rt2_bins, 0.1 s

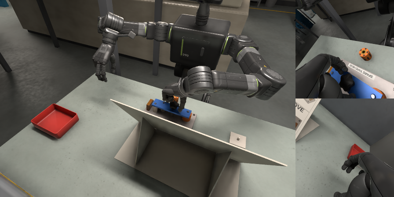R 521 -288 992, 0 0 -100, 100 0 0, 54, tips 15 12 125, 23 81 125, 6 81 125, -10 40 66, -22 39 60. L 508 33 936, 0 0 -100, 52 86 0, 54, tips 15 -12 125, 23 -81 126, 6 -82 126, -10 -41 63, -21 -39 58. Base. Camera 1004 149 1426, -66 -32 -68, -44 90 1

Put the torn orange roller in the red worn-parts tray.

0 127 132 127 128 128 128 110 128 128 128 128 128 128 128 128 128 128 128 128 128 128 128 128 128 132 128 128 128 112 128 128 128 128 128 128 128 128 128 128 128 129 127 128 129 128 128 128
